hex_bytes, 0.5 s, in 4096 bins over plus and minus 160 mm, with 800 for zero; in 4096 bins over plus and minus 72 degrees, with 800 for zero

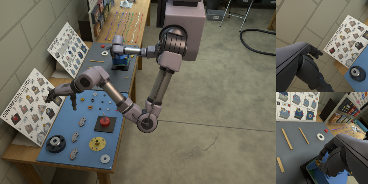R -194 1089 1503, 0 100 -1, -39 0 92, 0, tips 11 37 123, 21 57 125, 5 45 63, -12 43 56, -28 39 51. L -350 805 744, -29 94 -17, 91 21 -36, 96, tips 15 12 123, 26 -105 124, 5 -106 125, -16 -106 122, -40 -102 103. Base. Camera 1213, 0 70 71, 100 0 0

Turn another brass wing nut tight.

7FD7F3807806800A37FFF81C8098088008008008008008008008008007FB8147F1800800800800800800000800800800800800800800800800800800800800800800800800800
